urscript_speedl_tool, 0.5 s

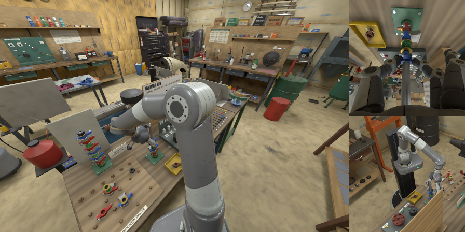R -152 594 524, 35 84 41, -74 -2 68, 27, tips 0 -28 176, 30 101 174, 0 23 178, -30 94 176. Camera 769, 0 60 80, 100 0 0

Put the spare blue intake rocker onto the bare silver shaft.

speedl(in_tool([0.015, -0.001, 0.025, 0.00, 0.00, 0.00]), a=5)
rq_move(235)
set_thumb([0.000, -0.011, 0.003])
set_index([0.000, 0.000, 0.000])
set_middle([0.000, 0.015, 0.006])
set_ring([0.000, 0.000, 0.000])
